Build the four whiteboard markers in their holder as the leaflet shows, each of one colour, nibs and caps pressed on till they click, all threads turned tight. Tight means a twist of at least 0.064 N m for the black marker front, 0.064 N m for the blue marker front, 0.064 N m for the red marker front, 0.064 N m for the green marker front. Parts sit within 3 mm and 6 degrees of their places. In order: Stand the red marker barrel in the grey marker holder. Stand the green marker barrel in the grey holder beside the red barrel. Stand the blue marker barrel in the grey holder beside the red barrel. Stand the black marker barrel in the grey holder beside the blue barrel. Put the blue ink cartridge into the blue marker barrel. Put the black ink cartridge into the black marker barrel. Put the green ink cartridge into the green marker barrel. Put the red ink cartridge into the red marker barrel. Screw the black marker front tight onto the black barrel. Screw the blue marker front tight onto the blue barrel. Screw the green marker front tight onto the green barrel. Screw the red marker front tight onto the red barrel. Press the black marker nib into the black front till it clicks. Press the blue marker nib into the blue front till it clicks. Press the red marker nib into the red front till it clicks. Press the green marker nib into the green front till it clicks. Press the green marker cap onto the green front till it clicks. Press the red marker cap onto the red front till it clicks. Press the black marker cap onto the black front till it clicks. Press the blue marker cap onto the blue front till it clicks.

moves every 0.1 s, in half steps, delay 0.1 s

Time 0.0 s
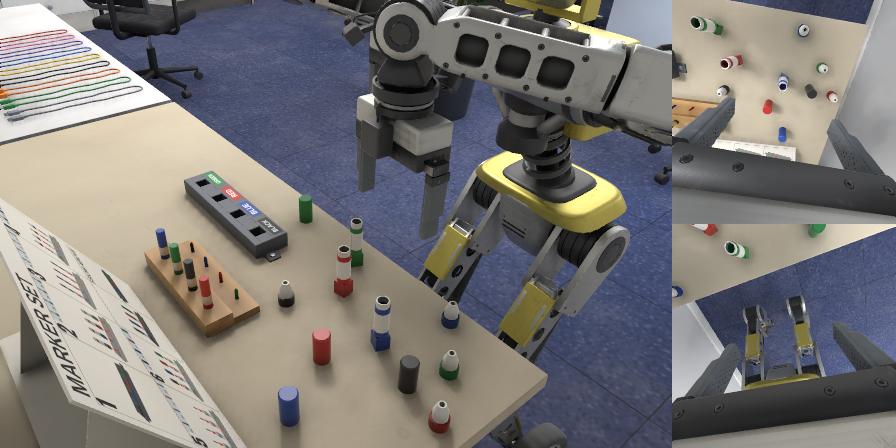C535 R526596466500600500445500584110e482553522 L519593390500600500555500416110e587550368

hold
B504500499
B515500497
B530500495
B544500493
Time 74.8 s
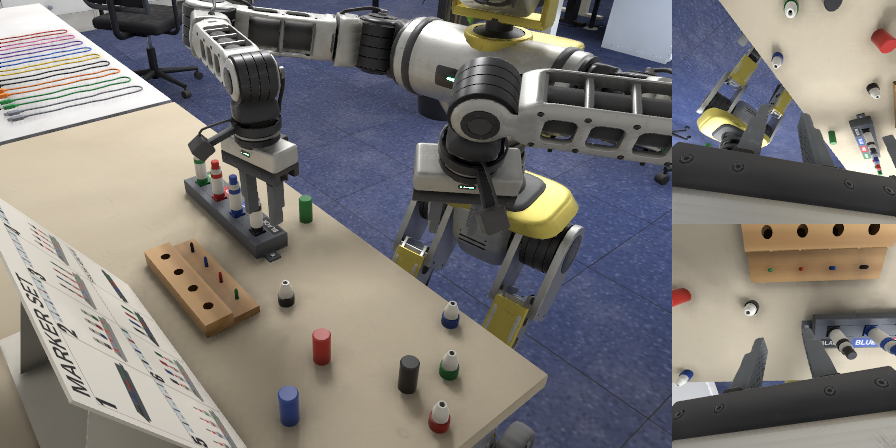C535 R475620422500600501422500562042e446566491 L537601392504593538401500511036e606553357

R531566443499474498500
R520566467499478498500
R507554487498484501500
R500532497498492501500
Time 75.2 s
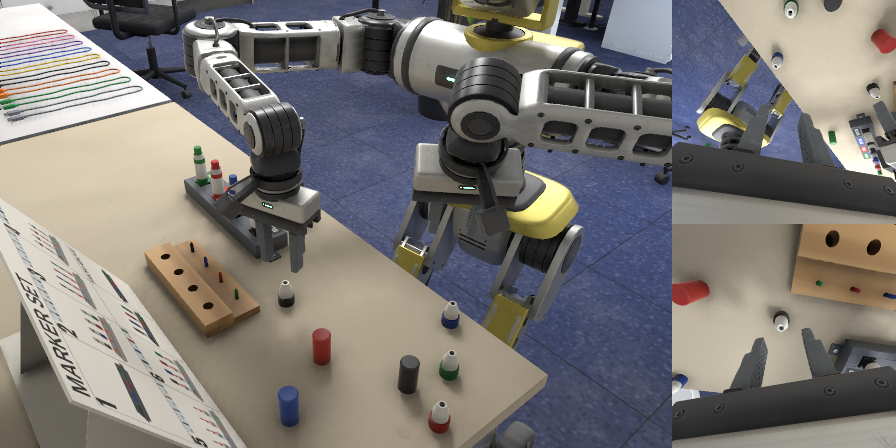C535 R481631412500600501413500548042e449572476 L537601392504592538401500511036e606553357

hold
hold
hold
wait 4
R502514499
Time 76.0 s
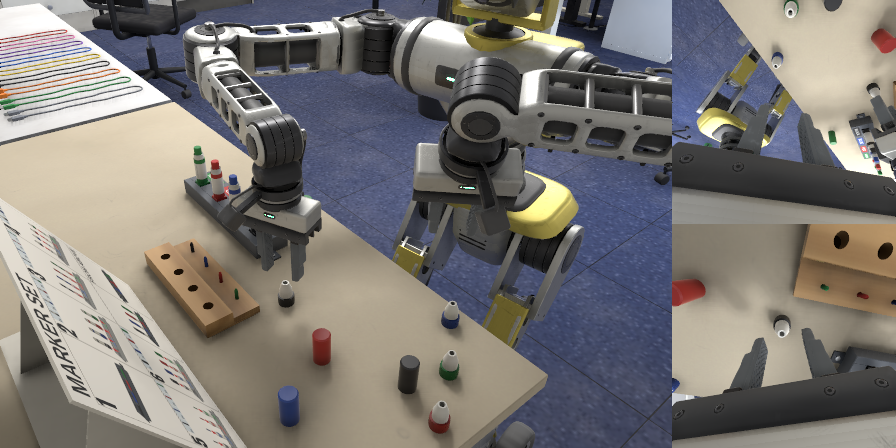C535 R481635411500600500411500545042e449574476 L537601392504592538401500511036e606553357

R504530499
R504538499e500512497
R502538499e501508494
R500536500e502512496
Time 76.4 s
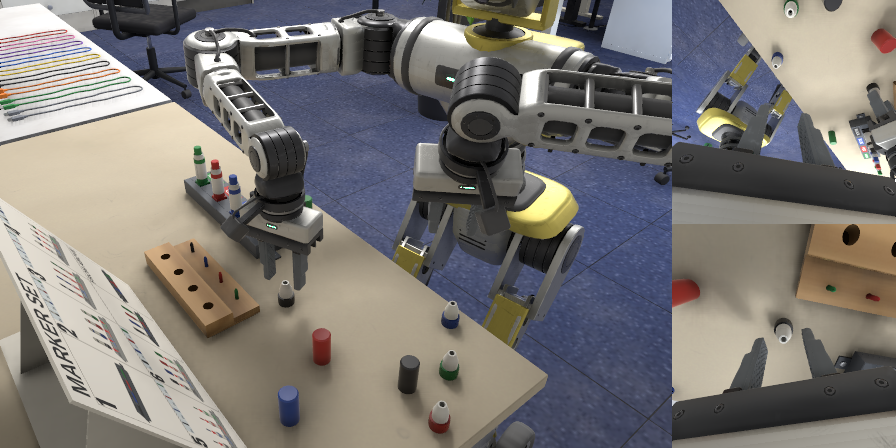C535 R482641411500600500411500545042e450576475 L537601392504592538401500511036e606553357

R498536501e500516500
R500530500e502520499
R500522500e502516499
R501512502e500504500
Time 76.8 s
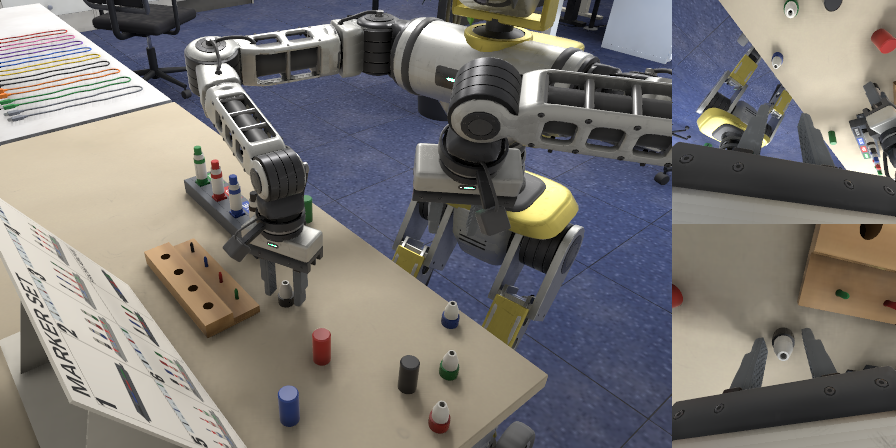C535 R482648411500600500411500545042e450579475 L537601392504592538401500511036e606553357

hold
R500500500
R500500500500500500474
R500500500
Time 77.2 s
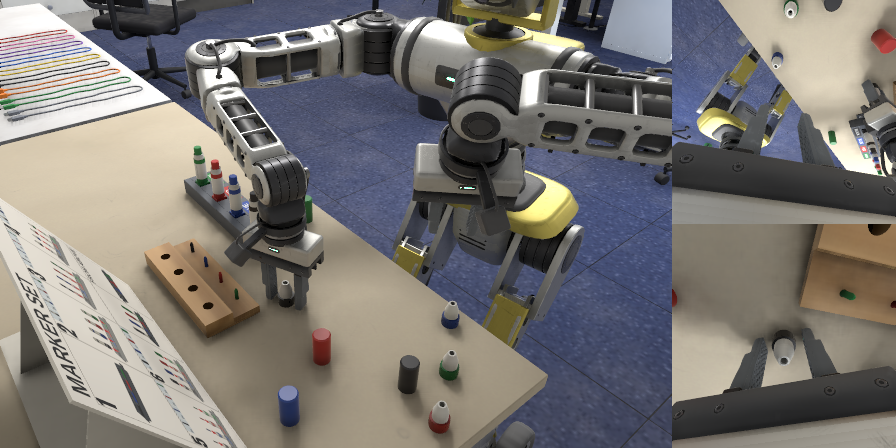C535 R482650411500600500411500545042e450580474 L537601392504592538401500511036e606553357

hold
hold
hold
hold
R500478500
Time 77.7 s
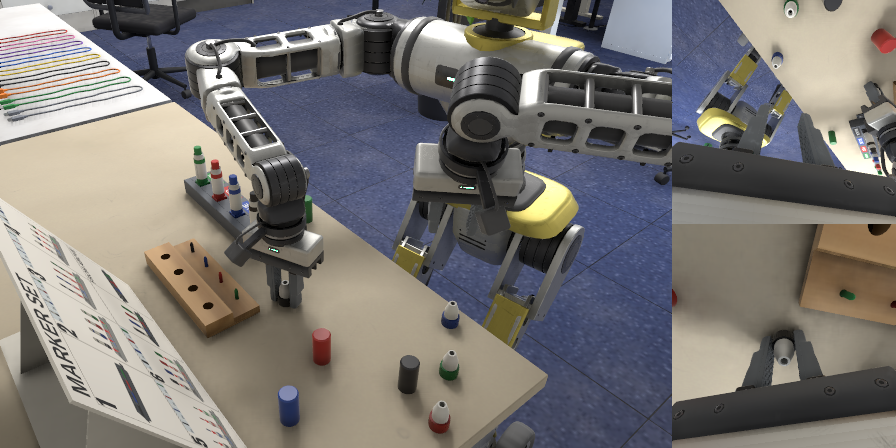C535 R482650411500600500411500545025e450580474 L537601392504592538401500511036e606553357

R498454501
R498430504
R496414508
R492412519
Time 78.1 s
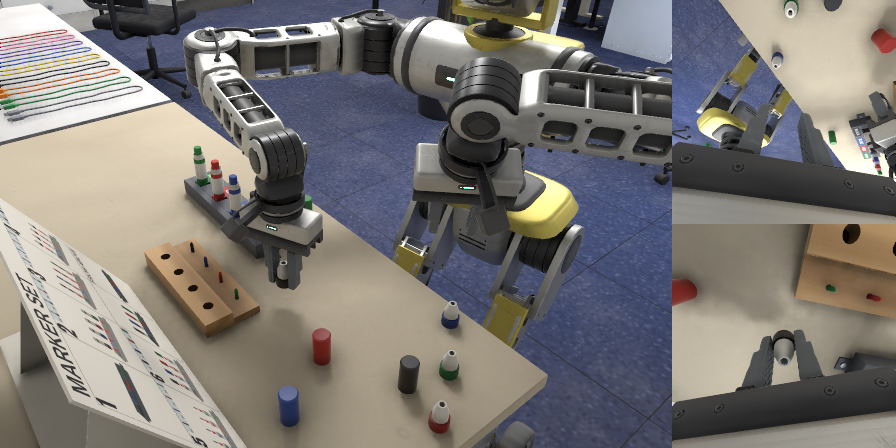C535 R481638412500600500411500545025e450576476 L537601392504592538401500511036e606553357

R486418534
R478434553
R472450568
R466468577
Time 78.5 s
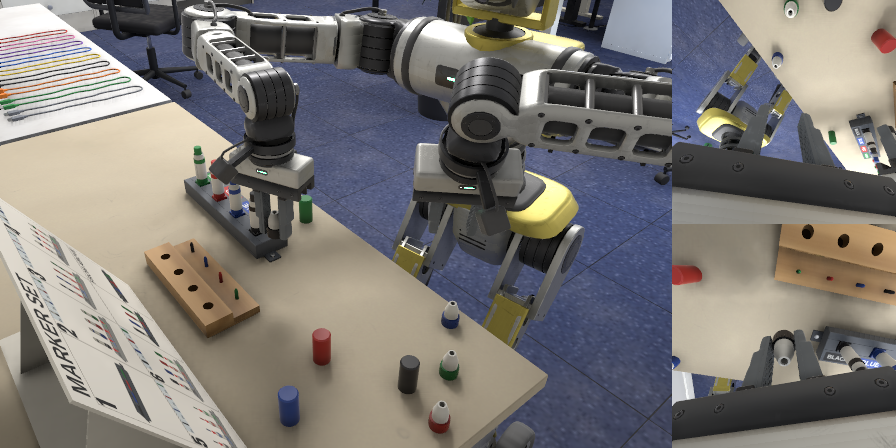C535 R478622421500600500411500545025e447568485 L537601392504592538401500511036e606553357

R466480583e492494593
R465490586e498496595
R466496583
R470498569
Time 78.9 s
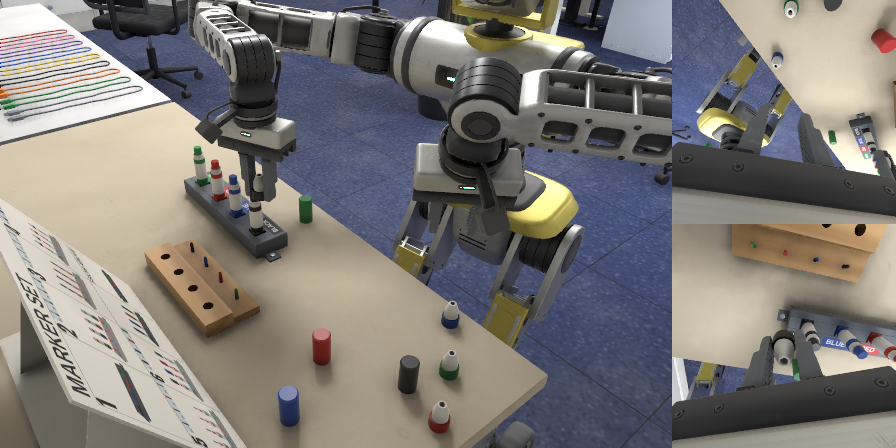C535 R470617440500600500411500545025e446566505 L537601392504592538401500511036e606553357

R478500550
R488500527
hold
hold
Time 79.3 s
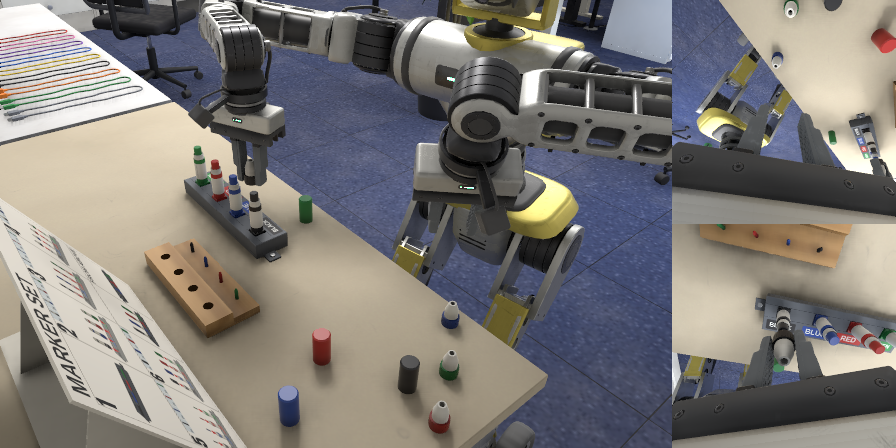C535 R466617449500600500411500545025e447569518 L537601392504592538401500511036e606553357

hold
R500508500
R502516499
R502520499
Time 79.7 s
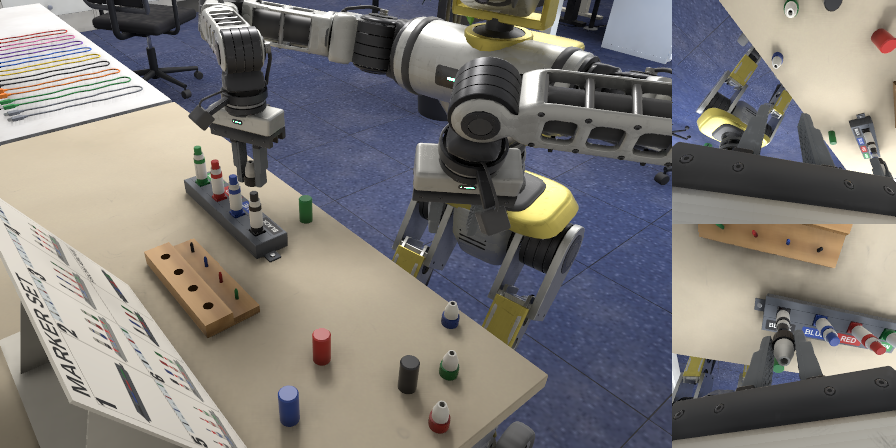C535 R466618449500600500411500545025e447569518 L537601392504592538401500511036e606553357

R500518500
R500518500
R500518500
R500518500
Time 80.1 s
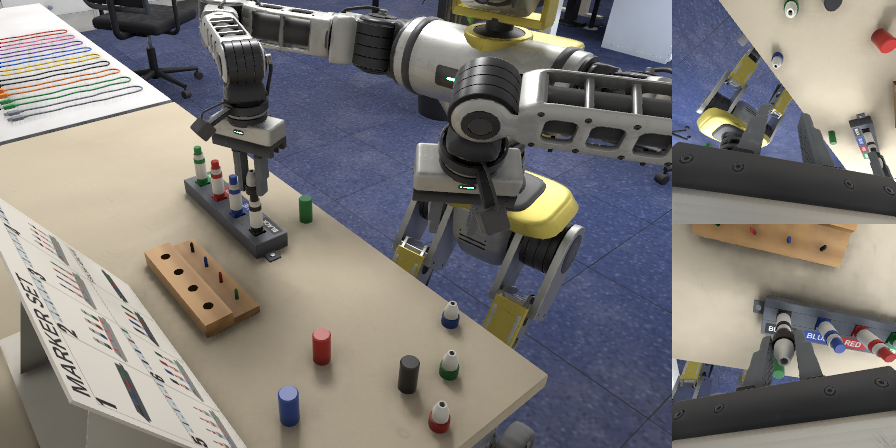C535 R466623449500600500411500545025e447570518 L537601392504592538401500511036e606553357

R500518500
R500518500
R500516500
R500510500
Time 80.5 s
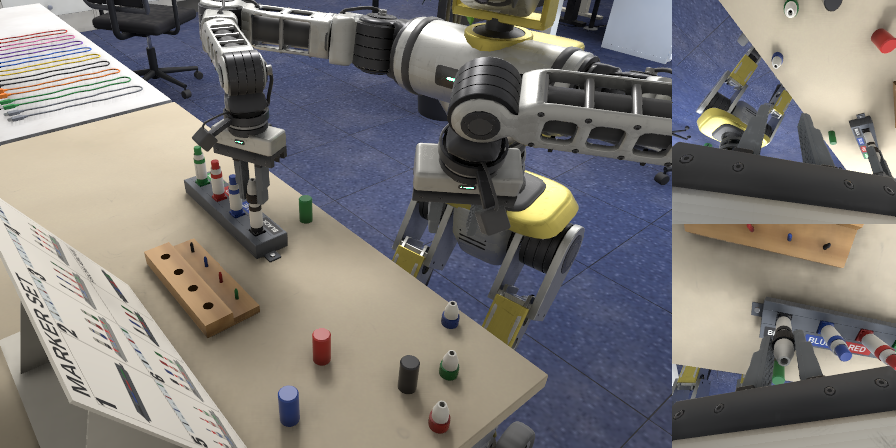C535 R466627449500600500411500545025e447572518 L537601392504592538401500511036e606553357

hold
hold
R500504500500544500500
R500504500500590500500
R500504500500606500500e500496503
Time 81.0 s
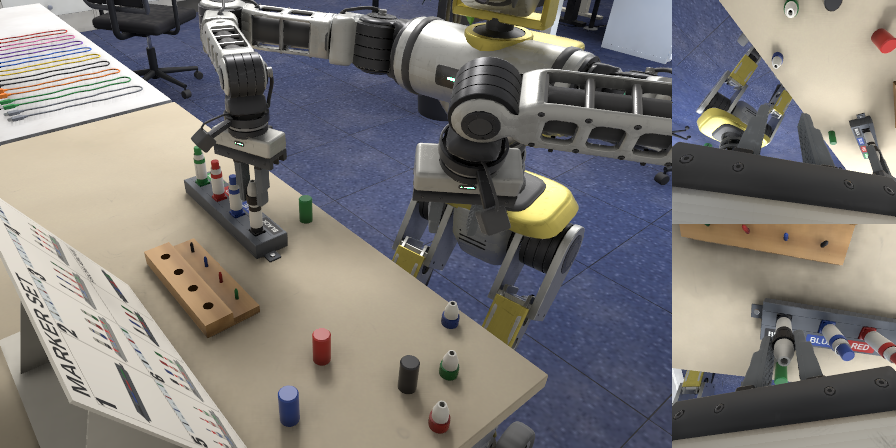C535 R466627449500600500418500557025e447572518 L537601392504592538401500511036e606553357

R500504500500606500500
R500504500500606500500
R500504500500608500500
R500504500500608500500e500498503
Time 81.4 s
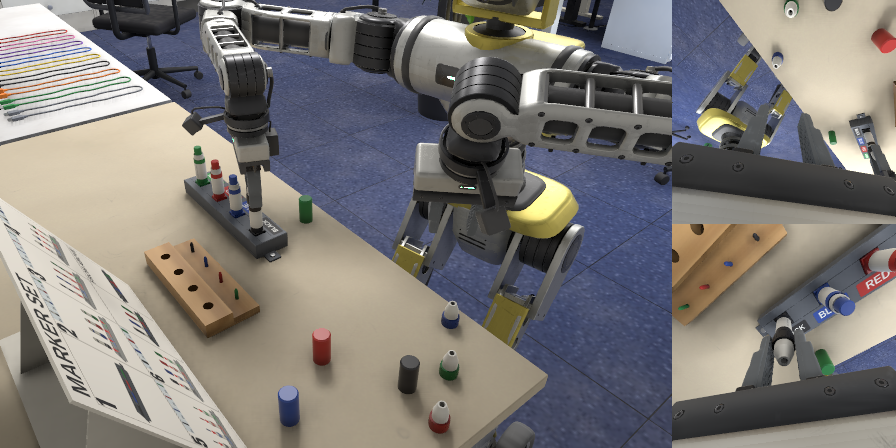C535 R466627448500600500483500599025e447572518 L537601392504592538401500511036e606553357

R500504500500608500500
R500504500500608500500
R498504501500606500500
R498504501500606500500e501498502
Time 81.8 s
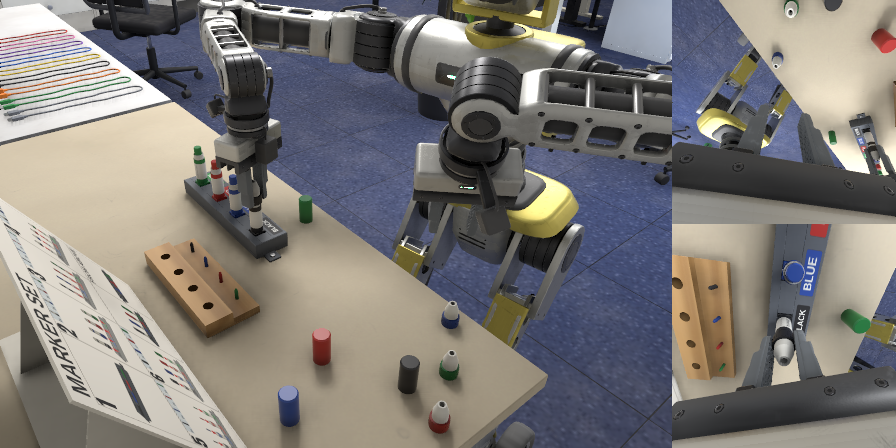C535 R466627448500600500560500580025e447572518 L537601392504592538401500511036e606553357

R500504500500608500500
R500504500501608502500
R500504500501606502500e499498498
R501504502500606500500
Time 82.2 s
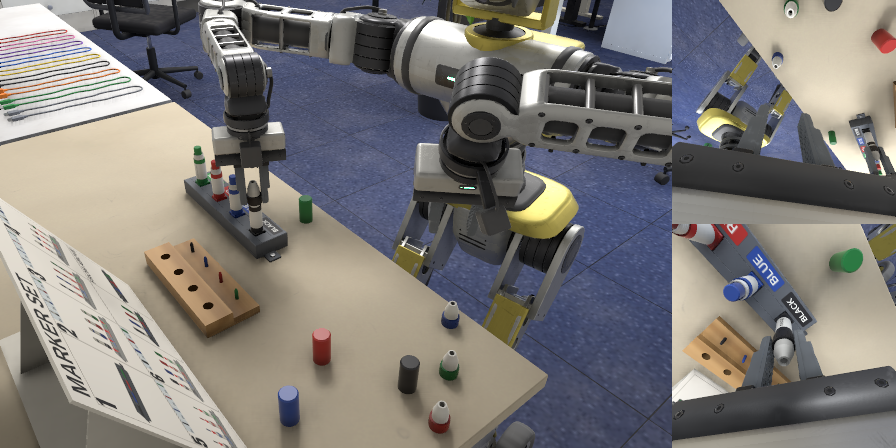C535 R466627448500600500599500511025e447572518 L537601392504592538401500511036e606553357

R500504503500608500500
R500504500500608500500e500498500
R500504500502608499500
R500504500502606499500
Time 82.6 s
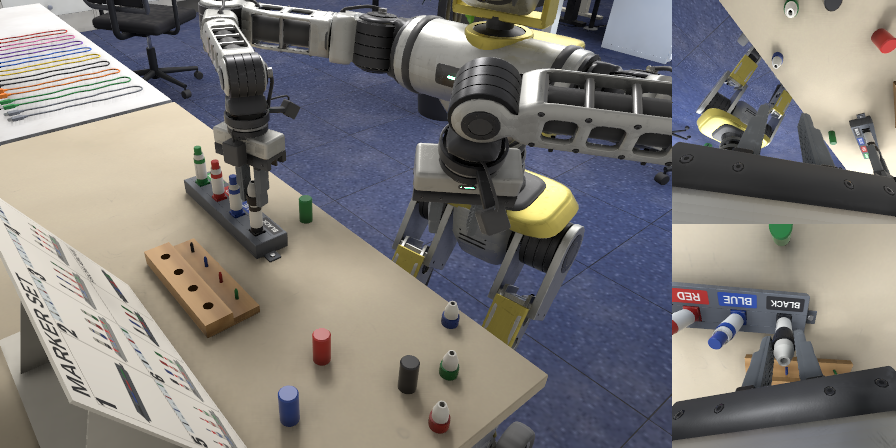C535 R466627448500600499577500436025e447571518 L537601392504592538401500511036e606553357

R501504502500606500500e502494499
R501504502500608500500
R500504500500608500500
R500506500502606499500
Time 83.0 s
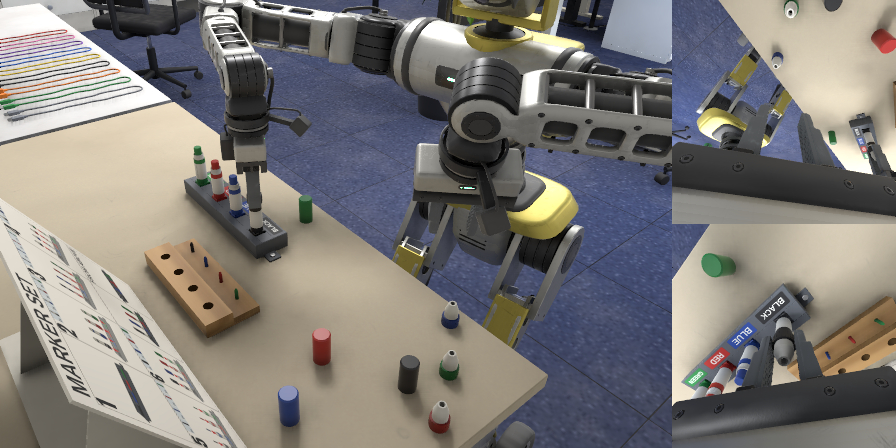C535 R466627448500600500507500400025e447570518 L537601392504592538401500511036e606554357

R500506500502606499500
R500506500500608500500
R501506502500600500510e500498500
R500506500500562500508
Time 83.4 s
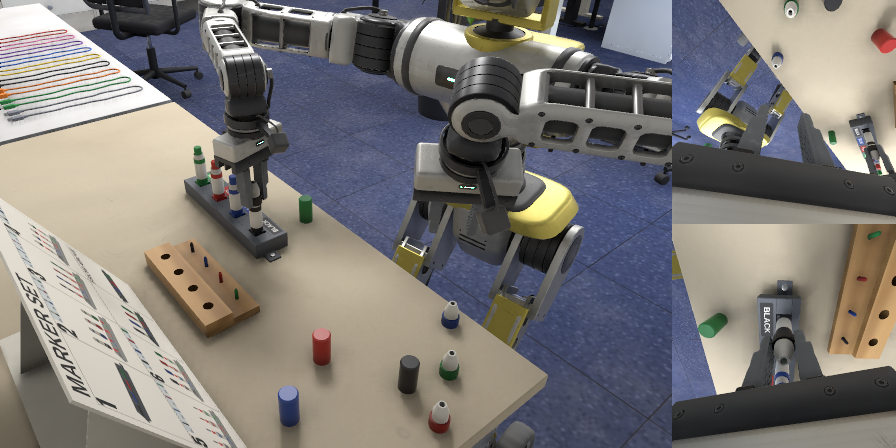C535 R466627448500600500440500420025e447571518 L537601392504593538401500511036e606554357

R500502500500522500500
hold
R500498500500492500500
R500498500500454500500
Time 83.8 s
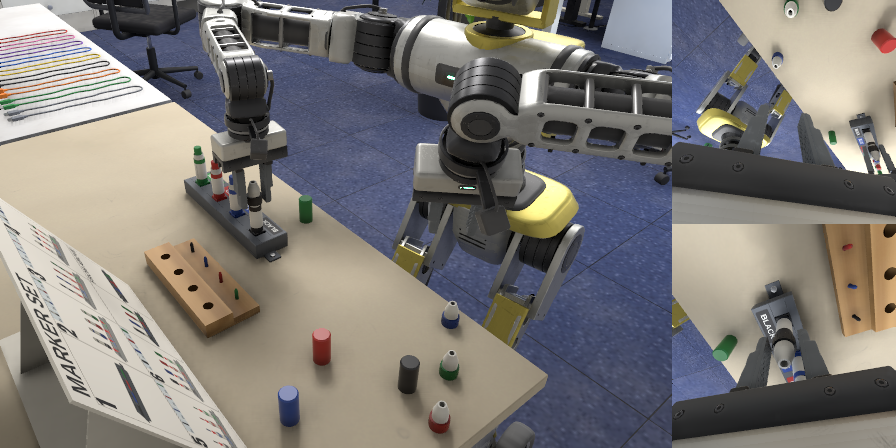C535 R466628449500600500415500448033e447570518 L537601392504592538401500511036e606553357

R500500500500412500500
R500500500500394500500e500500503
R500500500500390500500
R500500500500390500500
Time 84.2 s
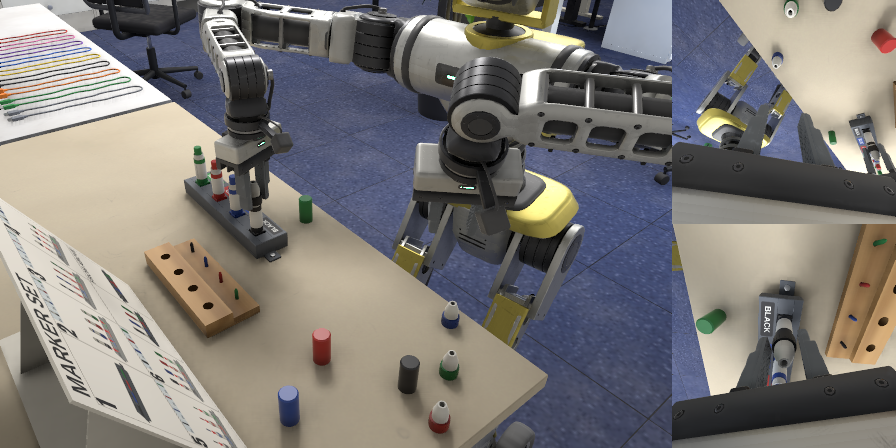C535 R466628449500600500455500411033e447571518 L537601392504592538401500511036e606553357

R500500500502390499500e500496500
R500498500500390500500
R500498500499392498500
R500500500500392500500
